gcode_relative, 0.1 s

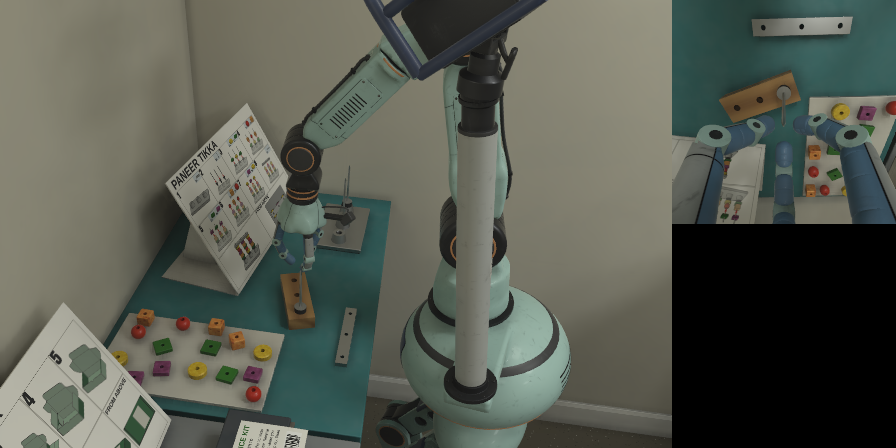R 284 76 169, 1 0 -100, 28 96 0, 22, tips 0 -19 147, 17 9 146, -16 10 147. Base. Camera -152 996 978, 30 -76 -58, -92 -39 4

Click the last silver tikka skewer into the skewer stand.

G91 G1 X0.6 Y-0.1 Z-13.3 A0.0 B0.0 C0.0 S22.4
